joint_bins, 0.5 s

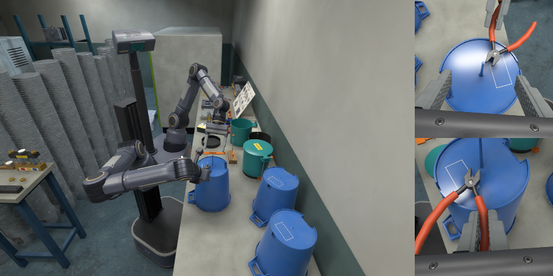R joints 52 60 89 91 142 -76 -63, 471 -135 265, -7 70 -71, 99 14 4, 11. L joints -7 17 17 102 12 45 120, 447 -1 327, 17 -62 -77, -96 -27 0, 80. Torso joints 587. Base. Camera 844 -719 908, -44 72 -54, 85 52 0

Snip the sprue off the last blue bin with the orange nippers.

123 128 126 129 126 132 132 0 128 128 128 128 128 128 128 186 128 128 128 128
